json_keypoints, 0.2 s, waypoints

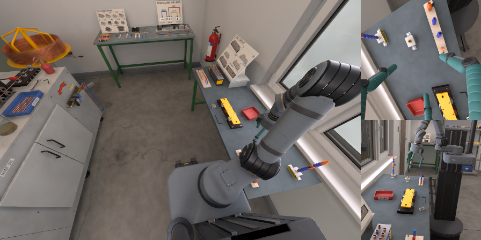R 271 -396 178, -8 -18 -98, -37 92 -14, 128. Base. Head -10 54. Camera 12 157 833, 58 -10 -81, -17 -99 0
{"arm": {"points": [281.1, -373.7, 295.2, 298.7, -463.6, 188.0, 243.8, -327.8, 167.2]}, "base": [0.0, 0.0, 0.000], "head": [-0.168, 0.942]}

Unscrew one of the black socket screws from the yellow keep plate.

{}
